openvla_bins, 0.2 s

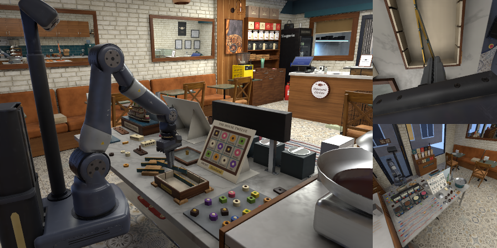R -69 177 1153, 5 97 25, -65 22 -72, 2. Base. Camera 561, -3 -96 -26

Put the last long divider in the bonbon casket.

140 136 105 127 150 132 6 128 128 128
